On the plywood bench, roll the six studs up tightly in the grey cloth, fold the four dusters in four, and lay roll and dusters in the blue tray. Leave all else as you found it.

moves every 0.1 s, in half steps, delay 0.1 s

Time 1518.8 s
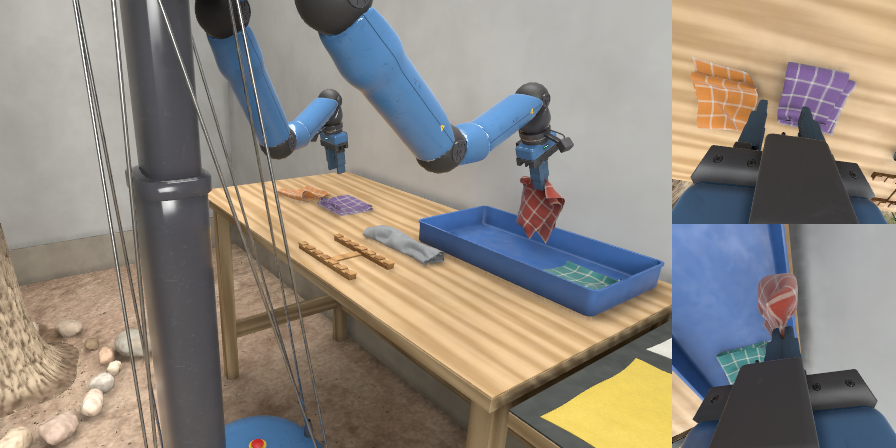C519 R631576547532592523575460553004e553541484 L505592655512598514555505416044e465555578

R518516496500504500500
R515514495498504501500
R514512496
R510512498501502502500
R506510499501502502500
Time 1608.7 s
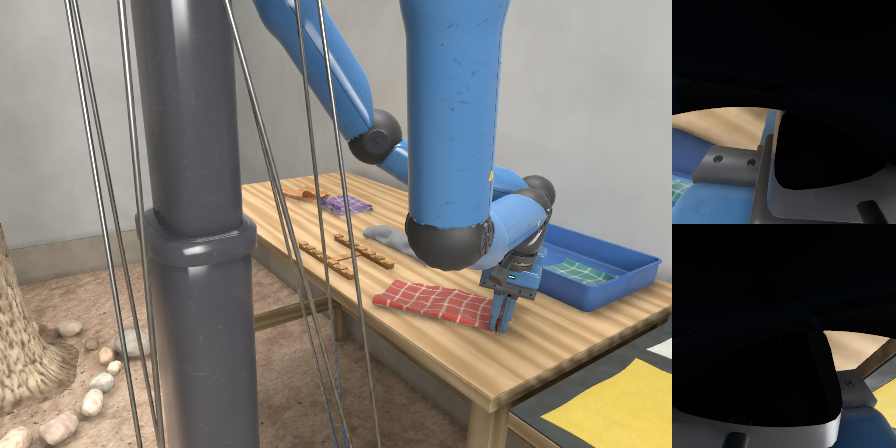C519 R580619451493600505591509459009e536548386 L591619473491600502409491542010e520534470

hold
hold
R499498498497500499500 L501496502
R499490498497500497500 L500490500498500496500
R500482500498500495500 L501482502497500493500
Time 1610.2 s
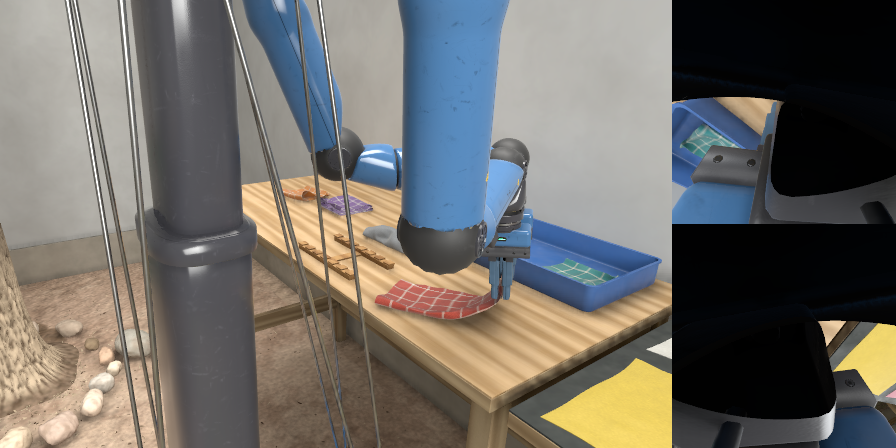C519 R579602452511599497593489465009e534548384 L588602474509599493407511535010e504542471

hold
hold
hold
R499486498498498496500 L498486501498498496500
R497472499497494493500 L495472502499496492500
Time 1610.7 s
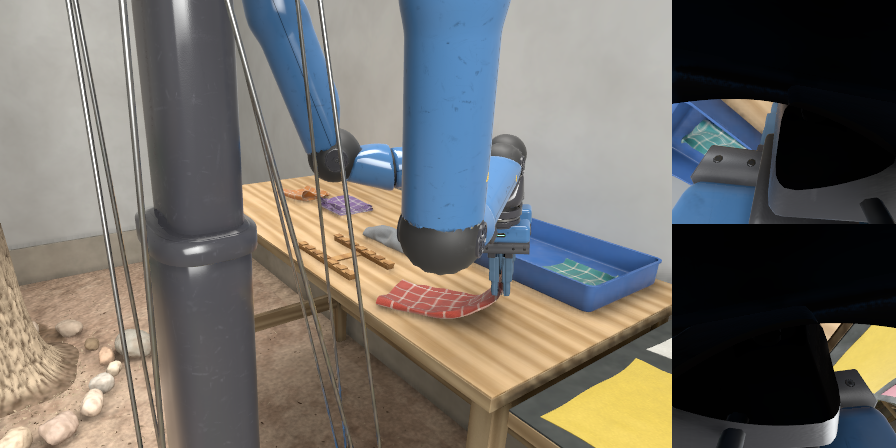C519 R579601452512599497593488466009e534548384 L588601474510599493407512534010e502543471

R496460500496492491500 L493460503498492490500
R497452497495492489500 L490452502495490489500
R499446498494492487500 L491446504494490487500
R499444498494490487500 L491444504496490486500
R500446500494488487500 L493444503496488486500
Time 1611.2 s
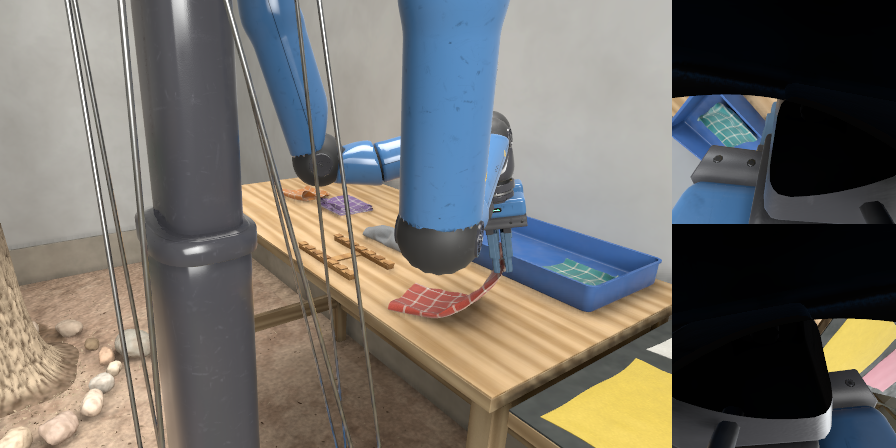C519 R579588452523597495594477474009e533548384 L586588475522597491406524526010e496545471

R500448500496488486500 L493448503496488486500
R501452502496490486500 L493450505496488486500
R503454503496490486500 L493454505496488486500
R506456504496486486500 L494454507497486488500
R508456503496486486500 L497454508499486487500
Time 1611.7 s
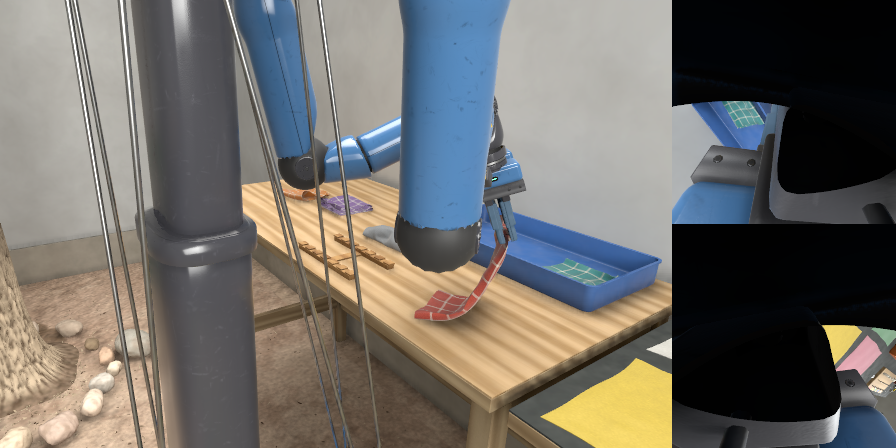C519 R579575452535594494592465484009e533548385 L584575476534593490408535515010e489546471

R511456504498486486500 L499456507498486486500
R511456506498486486500 L500456509498484486500
R511456506498486486500 L500456509498484486500
R512456508498484486500 L500458509498484486500
R514458507499484487500 L500458509501484487500
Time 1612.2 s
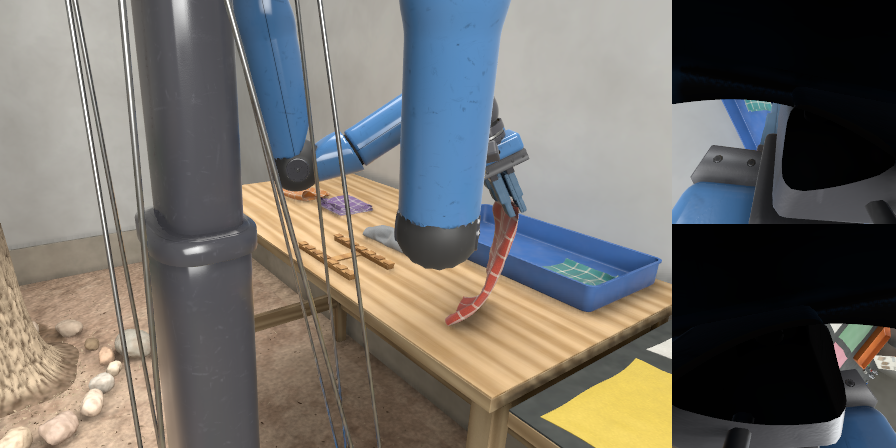C519 R582562454549587499587451499009e533548387 L583562478548587495413549500010e485547470

R517460508501484487500 L500460511501484488500
R517464508501484488500 L502464510501484488500
R516464511500484489500 L504464509501484488500
R516466511500486491500 L504466509500484491500
R516470512501486493500 L505470511501484493500
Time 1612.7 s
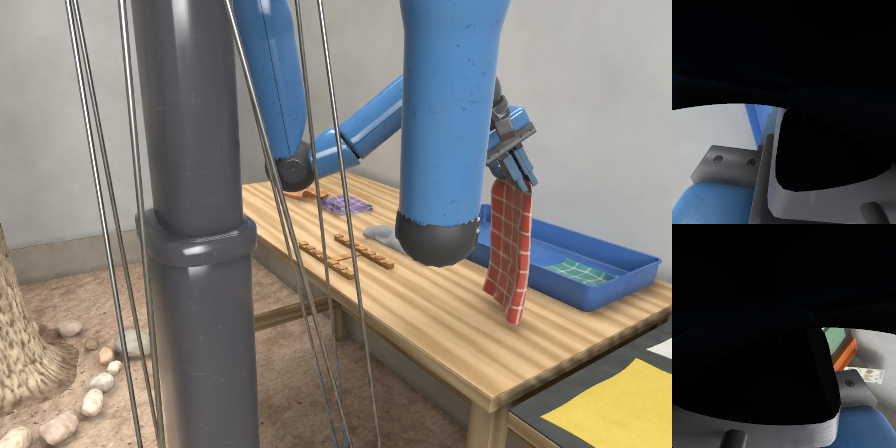C519 R586551456557582507581442512009e533548388 L584551480558581504420558487010e483547470

R521472513501486493500 L506472513501484493500
R521474513501486493500 L507474512500486496500
R512484508 L506482508501492497500
hold
R500498500500500500500
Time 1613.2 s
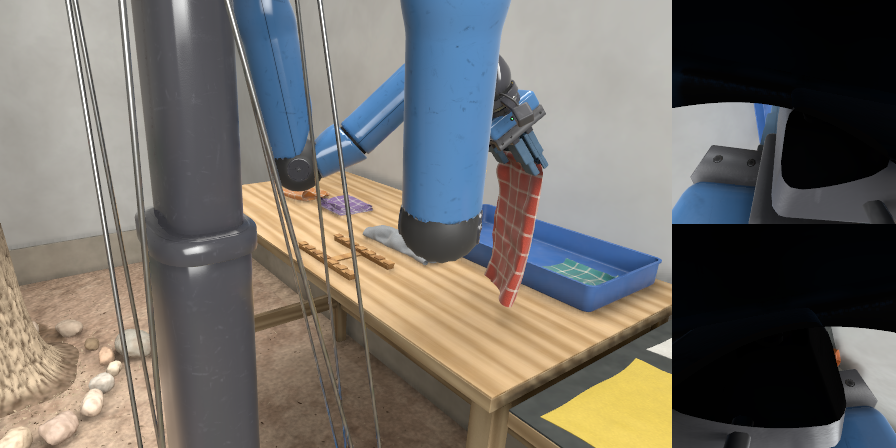C519 R591545459560579514576438520009e535547391 L585545483561579511424562479010e486547470

hold
hold
hold
L500500500
hold
